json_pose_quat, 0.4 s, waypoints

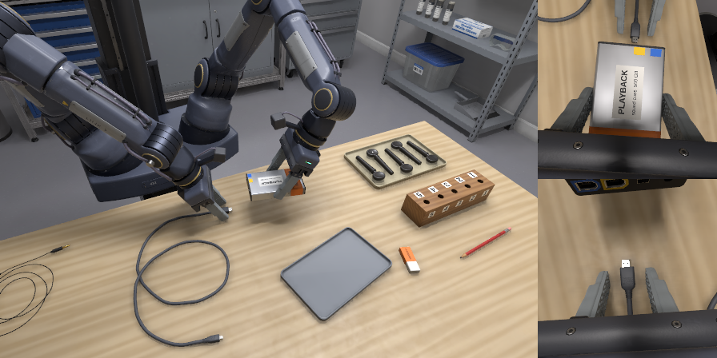R 437 14 15, 17 44 -88, 93 -36 0, 40. L 493 131 89, -19 -46 -87, -93 38 0, 74. Camera 980 -216 626, -62 42 -66, 54 84 2
{"right": {"position": [0.437, 0.014, 0.015], "rotation": [0.136, -0.802, -0.547, -0.199], "gripper": 0.040}, "left": {"position": [0.493, 0.131, 0.089], "rotation": [0.213, 0.540, -0.801, 0.144], "gripper": 0.074}}

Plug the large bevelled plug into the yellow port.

{"right": {"position": [0.438, 0.014, 0.016], "rotation": [0.137, -0.804, -0.543, -0.200], "gripper": 0.000}, "left": {"position": [0.494, 0.131, 0.090], "rotation": [0.214, 0.538, -0.803, 0.144], "gripper": 0.065}}
